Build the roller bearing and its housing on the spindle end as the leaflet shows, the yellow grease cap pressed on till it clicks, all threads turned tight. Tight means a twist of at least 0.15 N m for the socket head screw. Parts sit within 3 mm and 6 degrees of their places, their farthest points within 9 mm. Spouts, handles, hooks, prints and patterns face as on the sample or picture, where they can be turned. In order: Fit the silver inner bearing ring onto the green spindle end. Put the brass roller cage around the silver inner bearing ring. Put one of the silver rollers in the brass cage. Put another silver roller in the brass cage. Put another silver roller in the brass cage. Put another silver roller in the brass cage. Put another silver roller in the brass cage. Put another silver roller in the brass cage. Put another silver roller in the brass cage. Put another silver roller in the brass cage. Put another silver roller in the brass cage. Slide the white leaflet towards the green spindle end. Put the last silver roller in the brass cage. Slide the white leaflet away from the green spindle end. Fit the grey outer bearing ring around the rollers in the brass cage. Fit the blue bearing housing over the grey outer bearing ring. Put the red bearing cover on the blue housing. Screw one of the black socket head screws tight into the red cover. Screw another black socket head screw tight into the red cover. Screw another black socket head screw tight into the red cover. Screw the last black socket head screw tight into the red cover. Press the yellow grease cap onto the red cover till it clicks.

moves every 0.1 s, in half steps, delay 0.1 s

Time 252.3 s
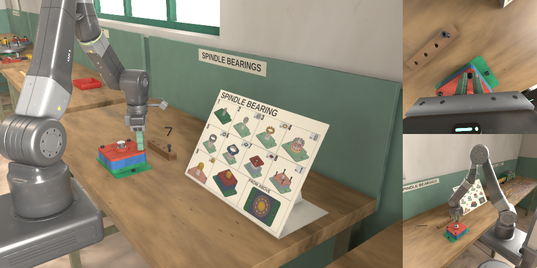C522 R446632543500600500507500400012e415494508

R501500498500610500500
R501500498500612500500
R501500498500612500500
R501500498500612500500
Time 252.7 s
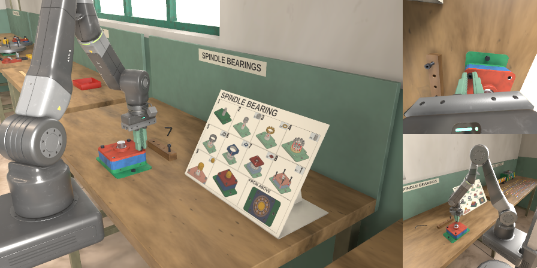C522 R446632543500600500430500429012e415494508

R501500498500604500510
R501500498500564500507
hold
R499500498500502500500
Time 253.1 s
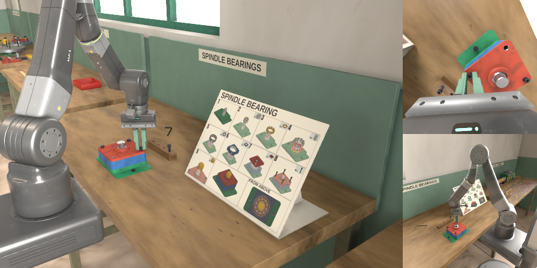C522 R446632543500600500400500502012e415494508

hold
hold
R499498498500492500500
R499498498500452500500
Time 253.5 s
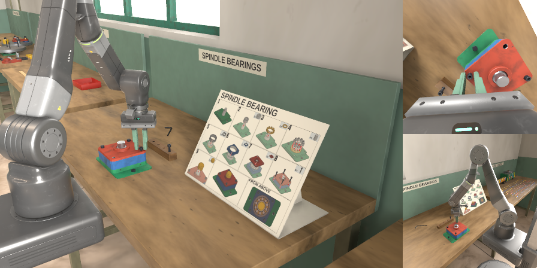C522 R446632543500600500400500503019e415494508

R501498498500410500500
R501500498500392500500
R499500498500390500500
R499498498500388500500
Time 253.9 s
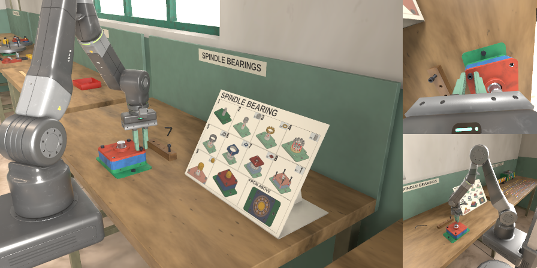C522 R446632543500600500409500458019e415494508

R499498498500388500500
R499498498500390500500
R499500498500390500500
R499500498501388502500
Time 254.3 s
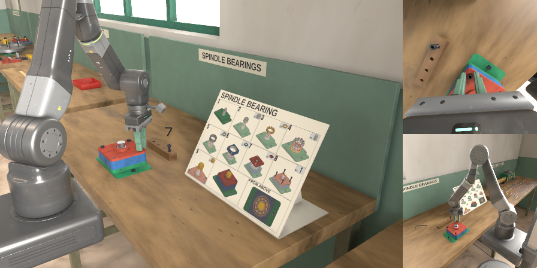C522 R446632543500600500482500402019e415494508

R499498498501388502500
R499498498500388500500
R499500498500388500500
R499500498500390500500
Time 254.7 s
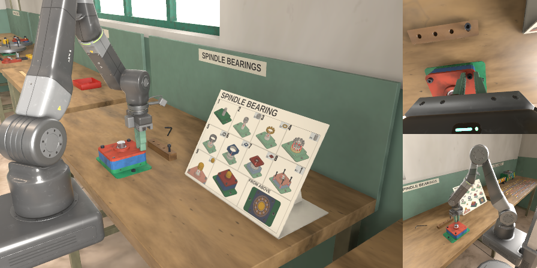C522 R446632543500600500554500416019e415494508

R499498498500390500500
R499498498500388500500
R499498498500388500500
R499500498500388500500
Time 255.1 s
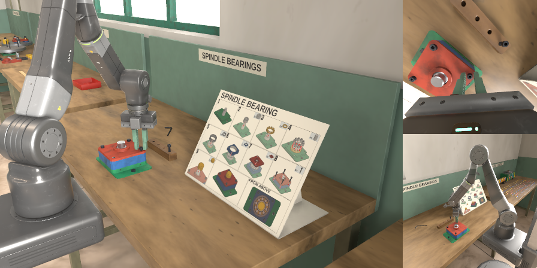C522 R446632543500600500600500496019e415494508

R499500498500388500500
R501498498500390500500
R501498498502390499500
R499500498502388499500
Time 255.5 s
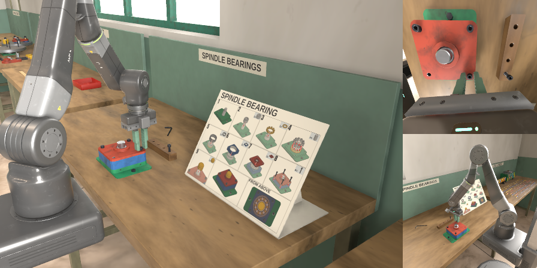C522 R446632543500600499576500565019e415494508

R499500498500388500500
R499498498500390500500
R499498498500390500500
R499498498500388500500
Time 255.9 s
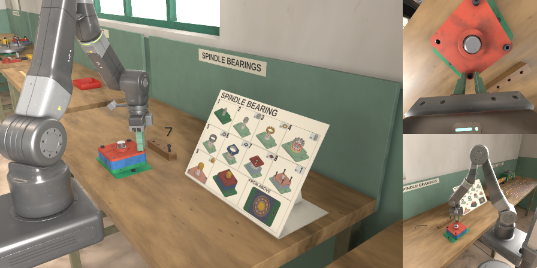C522 R446632543500600500491500600019e415494508

R499500498500396500481
R499500498500436500500
R499498498500478500500
hold
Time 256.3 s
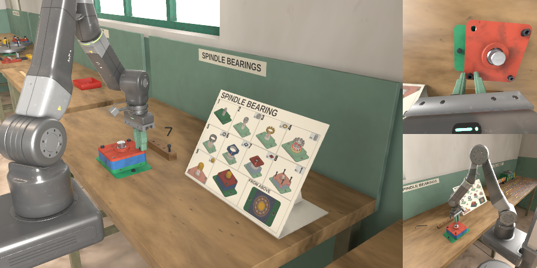C522 R446633543500600500429500570012e415494508

hold
hold
R499498498500550500500
R499498498500600500500
R499498498500616500500
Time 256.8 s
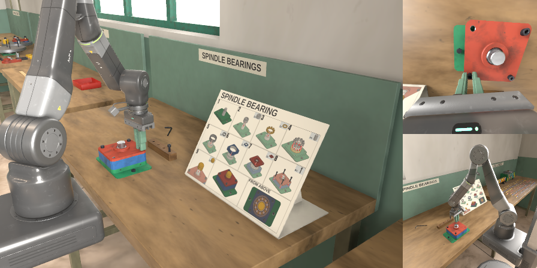C522 R446632543500600500431500573011e415494508

R499498498500616500500
R499498498500618500500
R499498498500618500500
R499498498500616500500
